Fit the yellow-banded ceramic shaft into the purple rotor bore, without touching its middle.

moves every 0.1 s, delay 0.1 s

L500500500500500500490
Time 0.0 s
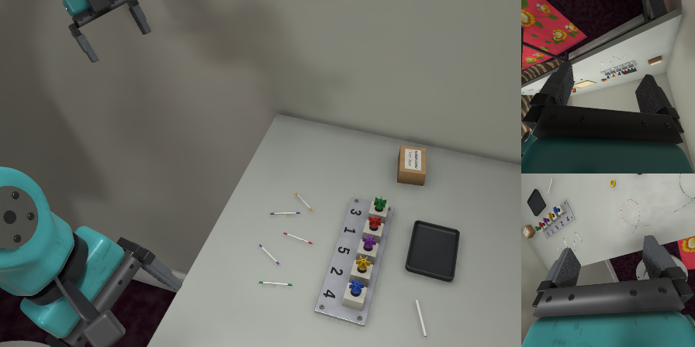C542 R467624335552585505447537423094 L437624476544584470581476553094

L507503496499500500500
L519507490498500500485
L532512483496501500500
L541515478494501499490
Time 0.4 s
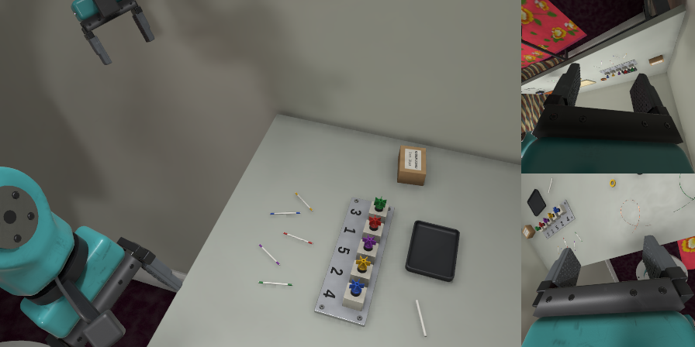C542 R467624335552585505447537423094 L445627472544583467582478553075

L546517476494501499500
L547518475494501500489
L546519475493501500500
L546520476493501499489
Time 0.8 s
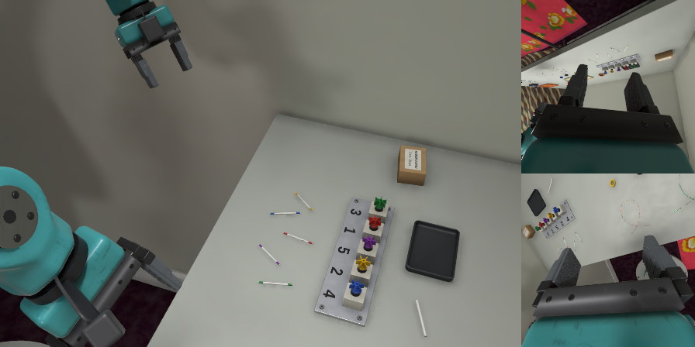C542 R467624335552585505447537423094 L465635462544580458582483554055

L546520477492501499500
L545521477492501499490
L546523477492501499500
L544523477492501499500
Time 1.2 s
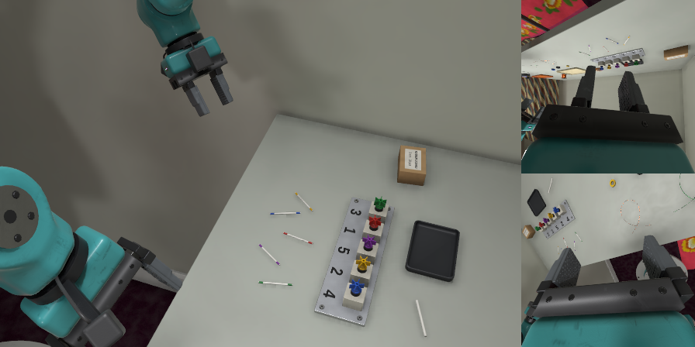C542 R467624335552585505447537423094 L484644451544574449583488554036

L543525478491501499500
L543527478490502499500
L542530480489502499500
L540531481489501499500
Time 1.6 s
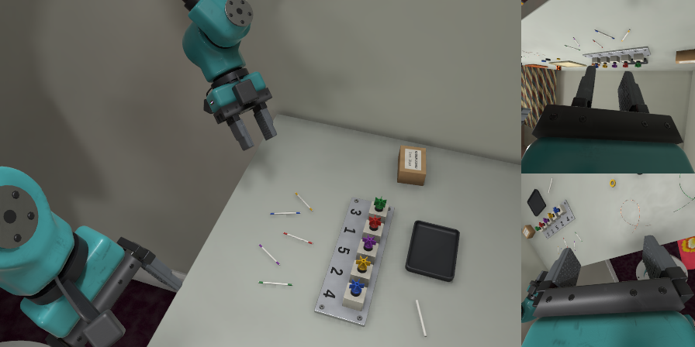C542 R467624335552585505447537423094 L503656442543566438584495553036

L533528484491501499500
L524522489492501499500
L513512495495500499500
L505505499
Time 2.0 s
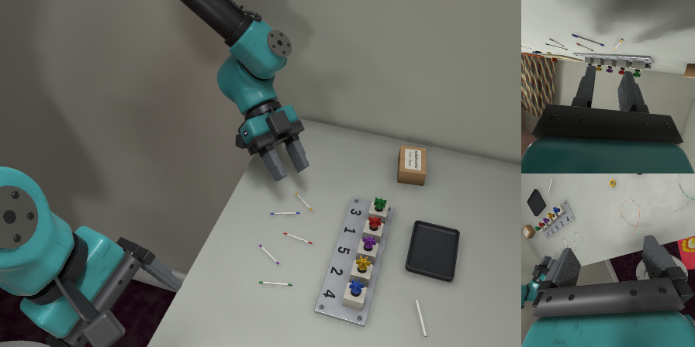C542 R467624335552585505447537423094 L514666437543558431585500553036

hold
hold
L500501500500500500479
L503505499
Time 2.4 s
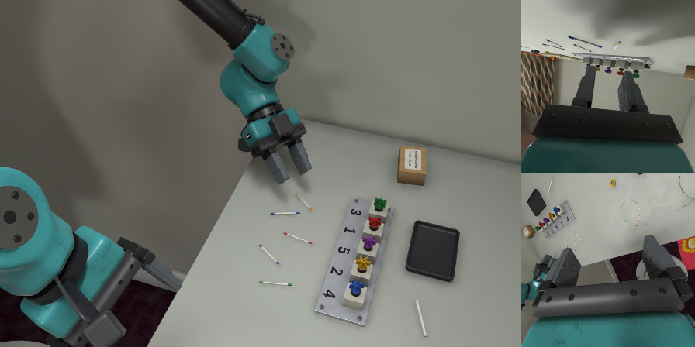C542 R467624335552585505447537423094 L514666437543558431585500553034

L505509498
L506512497
L505514498
L503513499
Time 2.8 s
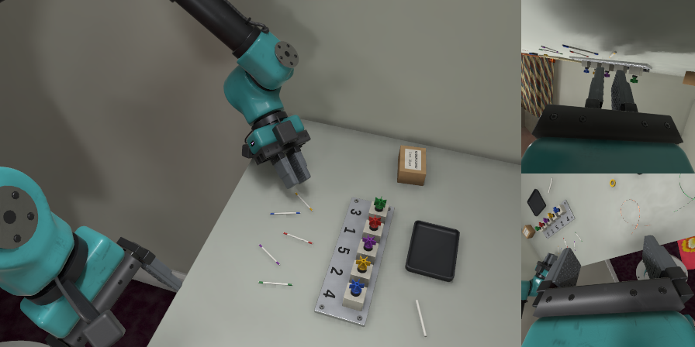C542 R467624335552585505447537423094 L516671435543558431585500553015

L501511500
L500507500
L500506500
hold
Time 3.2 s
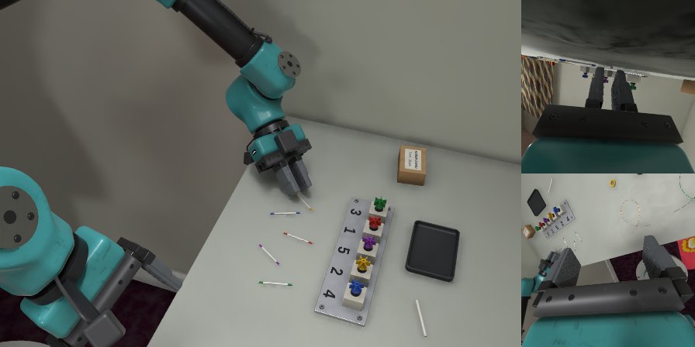C542 R467624335552585505447537423094 L517674435543558431585500553015

hold
hold
L500501500500500500495
hold
L500501500500500500497
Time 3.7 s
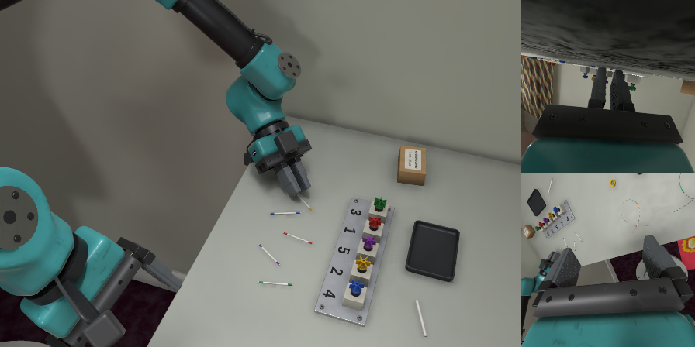C542 R467624335552585505447537423094 L517674435543557431585500553010

hold
L500501500500500500497
hold
L500500500
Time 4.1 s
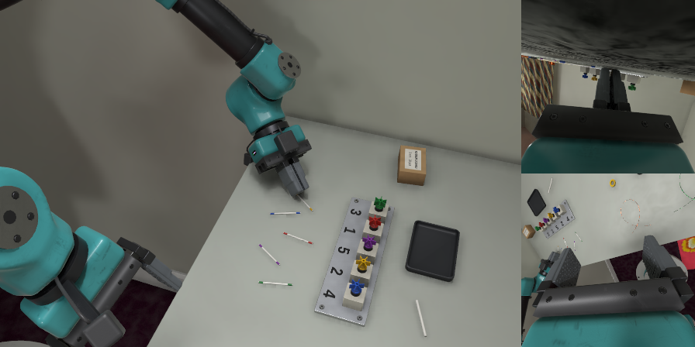C542 R467624335552585505447537423094 L517674436543557431585500553002

L500497500
L500492500
L500484500500500500504
L500479500
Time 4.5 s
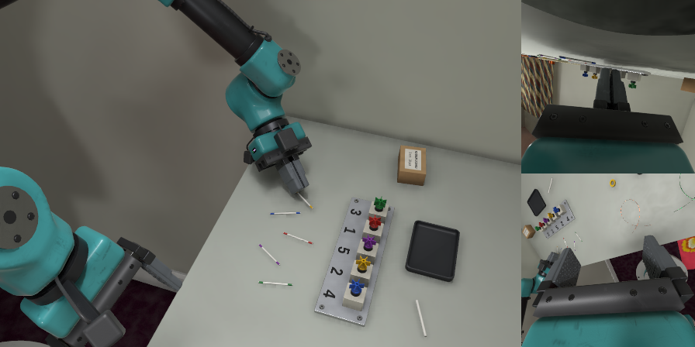C542 R467624335552585505447537423094 L517671436543557431585500553002

L500485500
hold
hold
L500499500
hold
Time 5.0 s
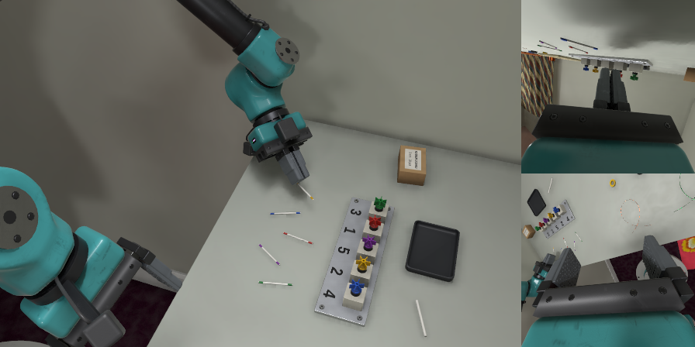C542 R467624335552585505447537423094 L517667436543557431585500553002

hold
hold
L502494500504504498500
L503488499508509495500
L504484498511511493500
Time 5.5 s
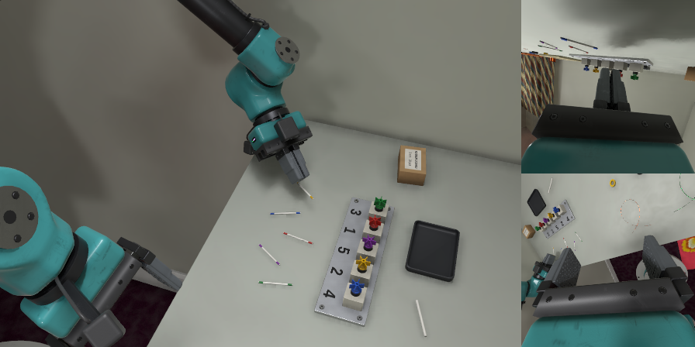C542 R467624335552585505447537423094 L517665435542559431587496549002

L504485498512512493500
L505485496512512493500
L506485495512512493500
L507486494512513493500
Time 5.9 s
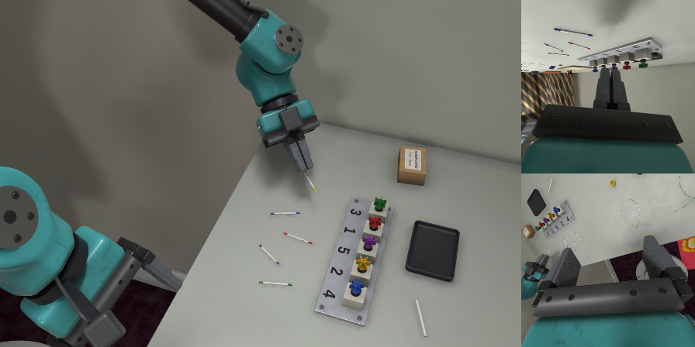C542 R467624335552585505447537423094 L519658434536567435593479530002

L507487492512513492500
L508489492512512492500
L508489491512512493500
L508491490512513493500
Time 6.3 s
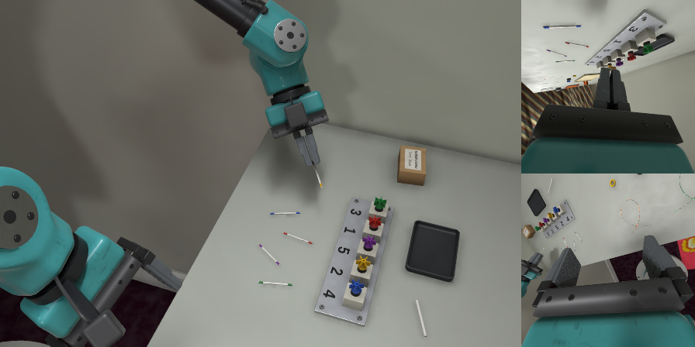C542 R467624335552585505447537423094 L522653431532574441593465507002

L508491489512513492500
L509492489512512492500
L509493488512512493500
L509494487512513493500
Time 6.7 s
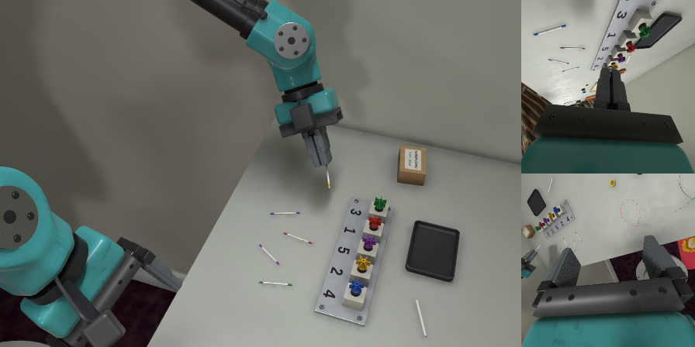C542 R467624335552585505447537423094 L526649426530581449588456483002

L508495487512512492500
L508495487512512492500
L509496487512512492500
L509497487512513493500
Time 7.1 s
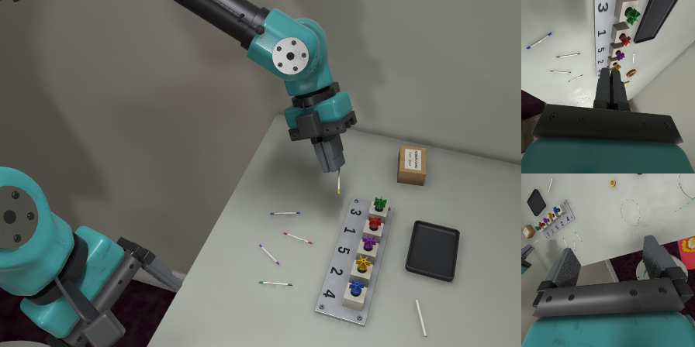C542 R467624335552585505447537423094 L530647421531586459577452458002

L508498486512513493500
L508498486512512492500
L508498487512512492500
L507499487512512492500
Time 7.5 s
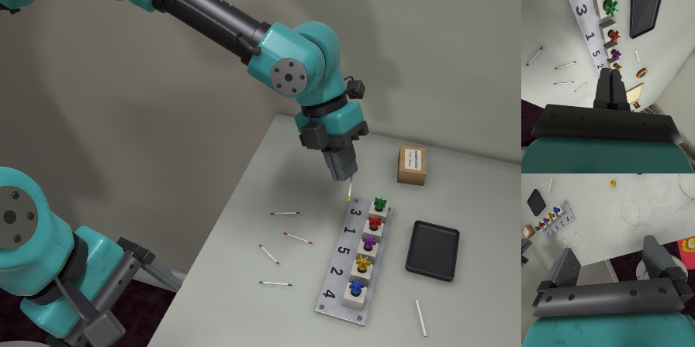C542 R467624335552585505447537423094 L533646415534589469562454436002

L507500487512513492500
L506501487512513493500
L505502488512512493500
L505502489512512492500
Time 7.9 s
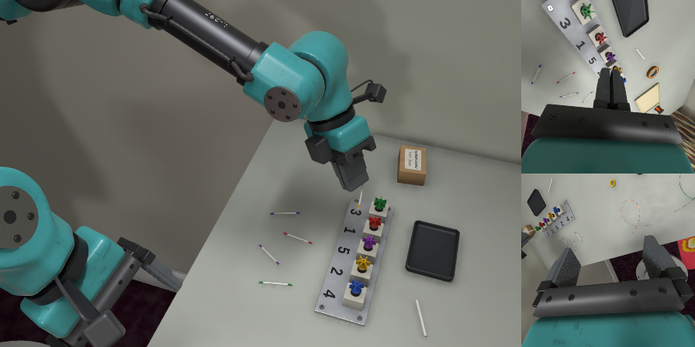C542 R467624335552585505447537423094 L536646409538590478543462418002

L505503489512513492500
L504504489512513493500
L503504490512512493500
L502504492511512492500
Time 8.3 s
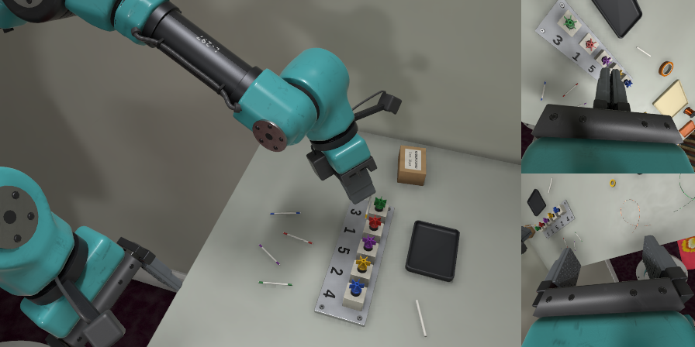C542 R467624335552585505447537423094 L538647405545588487522474406002

L502505492512513492500
L501506493512513492500
L500507494511512493500
L499505497510510494500
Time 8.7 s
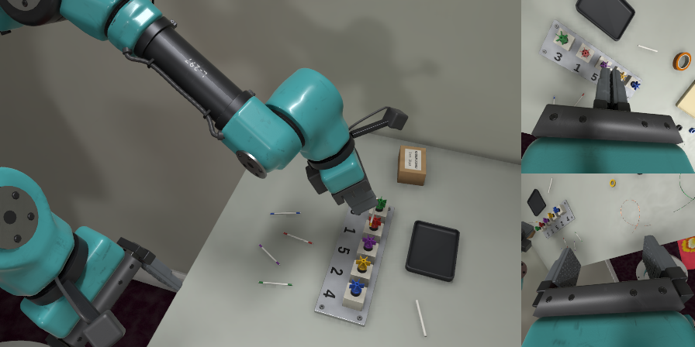C542 R467624335552585505447537423094 L538650401553585493502491400002

L499504498508508495500
L499502498504505497500
hold
L500500500
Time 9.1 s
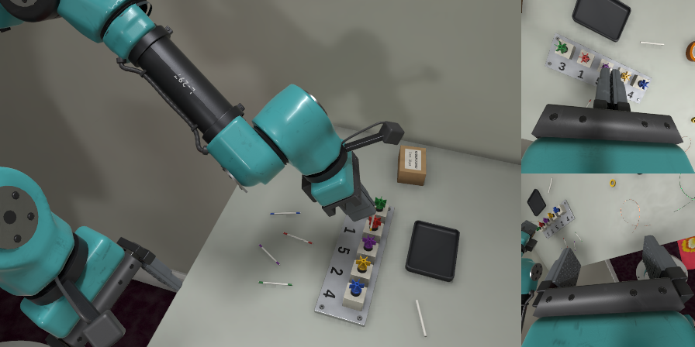C542 R467624335552585505447537423094 L538651400557582495492500400002

hold
L500501500
L501505501
L502509501
L501510501
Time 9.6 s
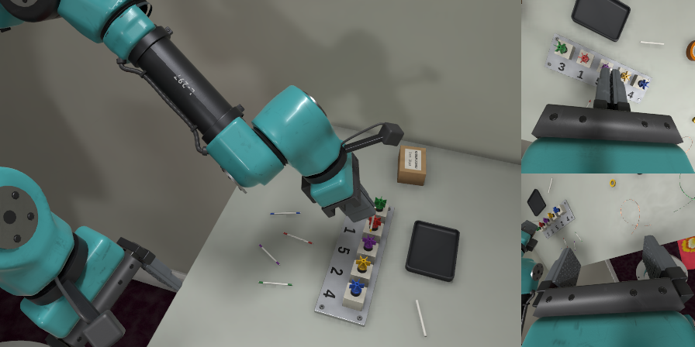C542 R467624335552585505447537423094 L538652401557582495492500400002

L500507500
L500504501
hold
hold
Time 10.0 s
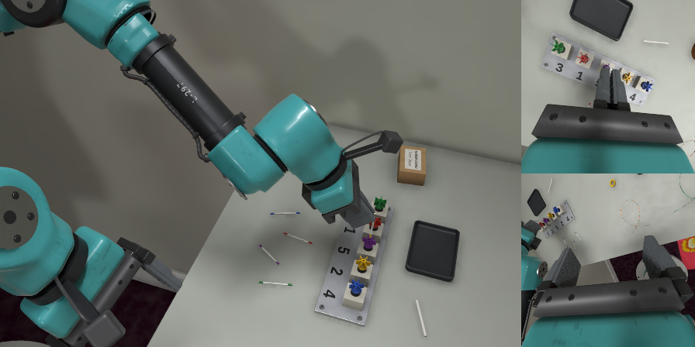C542 R467624335552585505447537423094 L538655401557582495492500400002

hold
L500500499
L500501499
L500503499
L500504500
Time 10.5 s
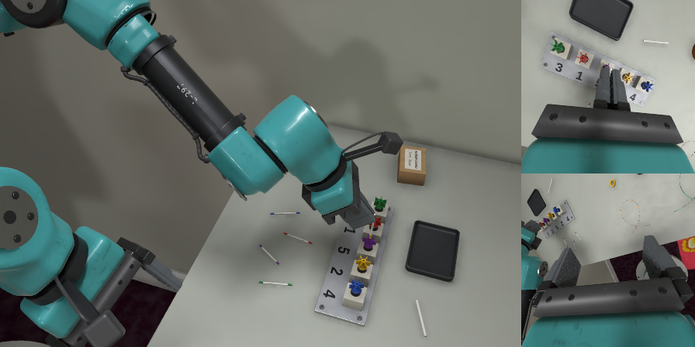C542 R467624335552585505447537423094 L538656401557582495492500400002

hold
hold
hold
L500503500
L500506500
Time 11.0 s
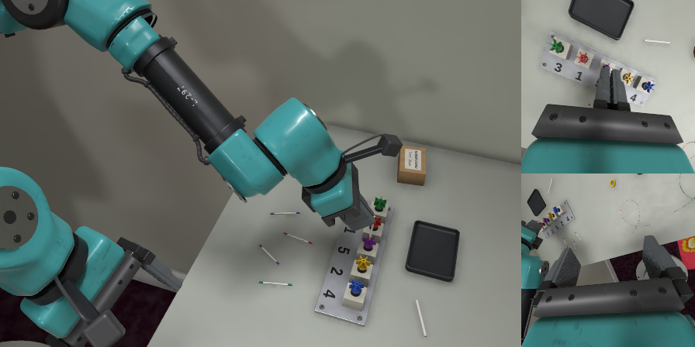C542 R467624335552585505447537423094 L538657401557582495492500400002

L500509500
L500511500
L500512500
L500512500
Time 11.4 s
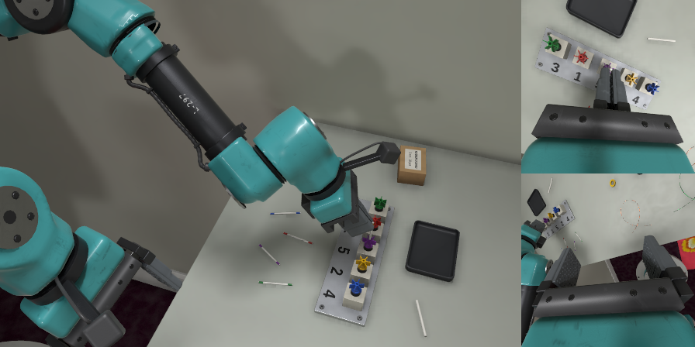C542 R467624335552585505447537423094 L538661401557582495492500400002

L500511500
L500509500
L500507500
L500506500
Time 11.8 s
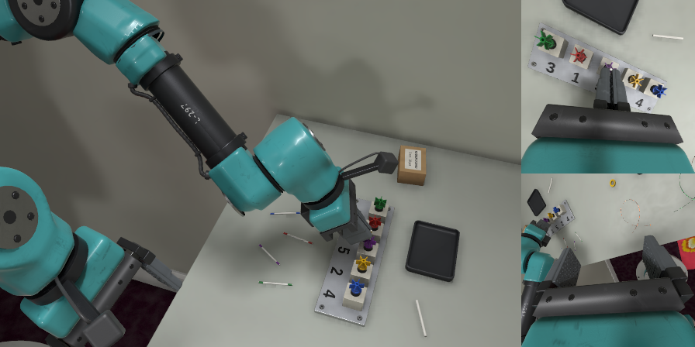C542 R467624335552585505447537423094 L538665401557582495492500400002

hold
hold
L500501500
L500501500500500500511
hold
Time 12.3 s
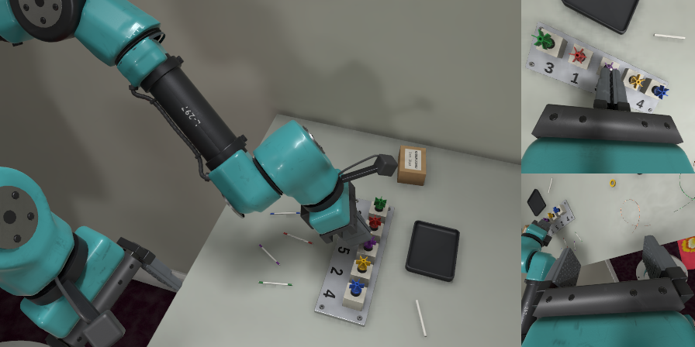C542 R467624335552585505447537423094 L538666401558582495492500400004

hold
hold
L500499500
L499494500
L496486500
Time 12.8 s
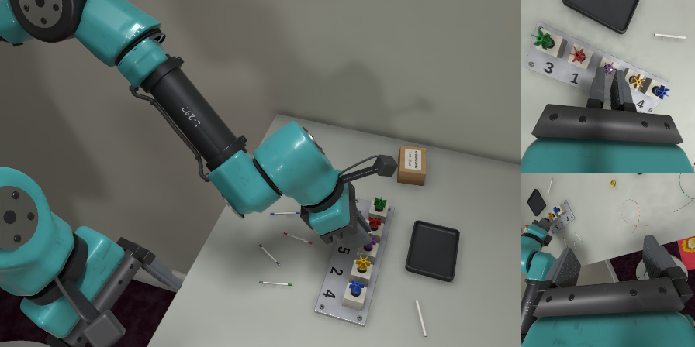C542 R467624335552585505447537423094 L538666401557582495492500400013

L490473501
L484463502500500500523
L478459502
L475463502
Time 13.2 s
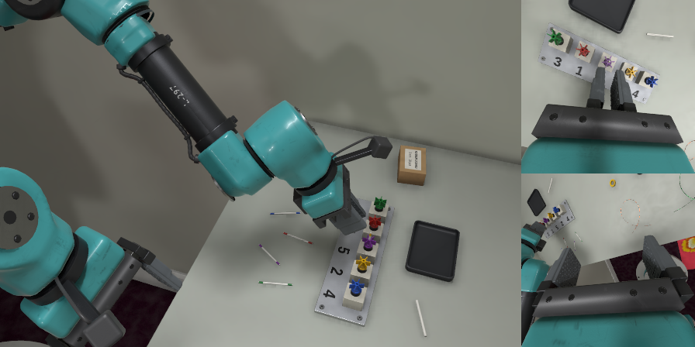C542 R467624335552585505447537423094 L533653401558581495492500400021

L476469502
L480478502
L488489501
hold
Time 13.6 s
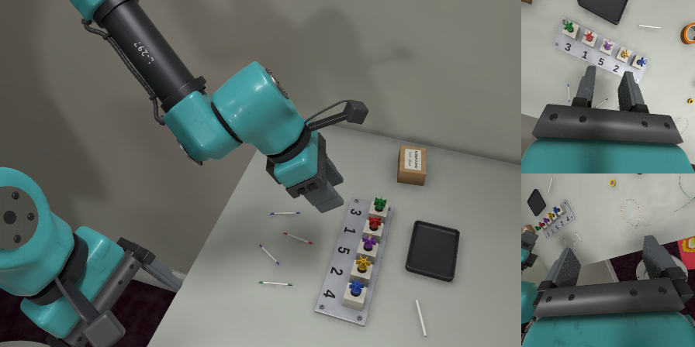C542 R467624335552585505447537423094 L524641402558582495492500400036

L500500500
hold
hold
hold
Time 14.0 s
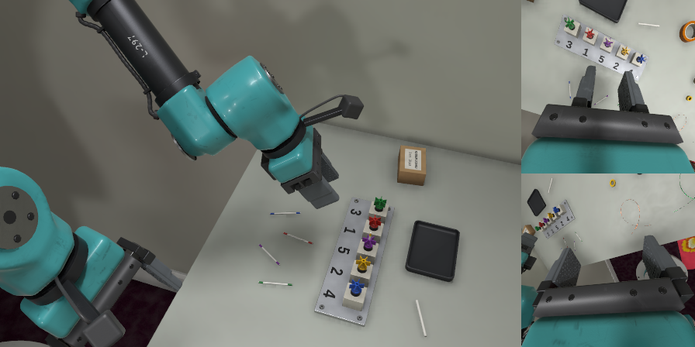C542 R467624335552585505447537423094 L524641402557582495492500400036

hold
hold
hold
hold
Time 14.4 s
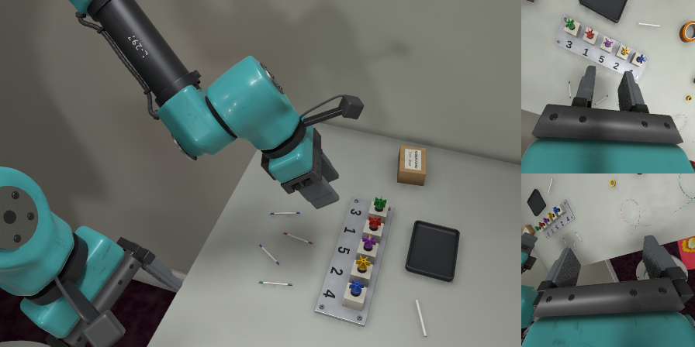C542 R467624335552585505447537423094 L524641402557582495492500400036

hold
hold
hold
hold
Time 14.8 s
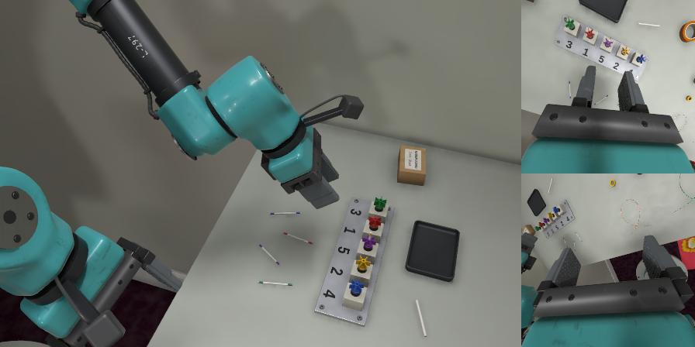C542 R467624335552585505447537423094 L524641402557582495492500400036

done
